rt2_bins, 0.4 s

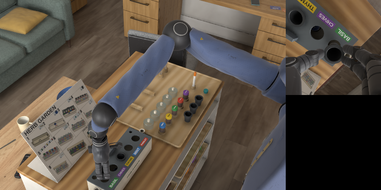R 713 267 165, 0 0 -100, -59 81 0, 39, tips 0 -32 176, 15 29 178, -15 30 178. Base. Camera 131 930 1407, 37 -63 -68, -86 -51 0

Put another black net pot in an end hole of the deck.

0 128 128 103 128 128 128 215 128 128 128 128 129 128 128 128 128 128 128 128
